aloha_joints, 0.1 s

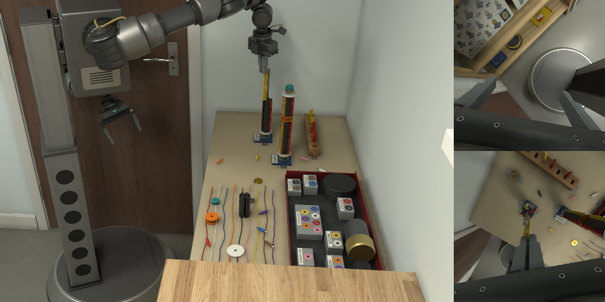R joints 107 -2 -119 60 -69 26 -48, 645 -60 1085, 8 3 -100, 37 -93 0, 3. L joints -29 28 -68 136 55 -60 106, 134 106 808, 30 -34 -89, -95 -18 -25, 110. Torso joints 820. Base. Camera -83 -1647 1814, 29 79 -53, 94 -34 1
[-0.506, 0.491, -1.179, 2.376, 0.966, -1.046, 1.845, 1.00, 1.874, -0.030, -2.069, 1.051, -1.203, 0.452, -0.831, 0.02, 0.820, 0.000, 0.000, 0.000]

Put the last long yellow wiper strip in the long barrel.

[-0.505, 0.493, -1.180, 2.376, 0.965, -1.046, 1.848, 1.00, 1.862, -0.031, -2.069, 1.048, -1.198, 0.442, -0.823, 0.00, 0.820, 0.000, 0.000, 0.000]
